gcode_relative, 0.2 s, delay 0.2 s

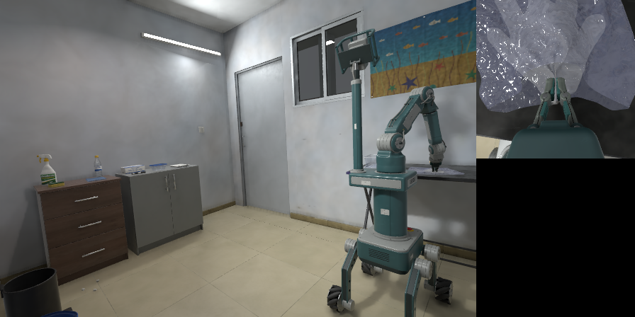R 484 -129 787, 59 14 -79, 24 -97 1, 2. Base. Camera -1556 -457 1107, 65 76 -9, 75 -65 -7

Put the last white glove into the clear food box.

G91 G1 X-5.0 Y-2.1 Z30.9 A-0.1 B0.4 C-0.1 S0.0
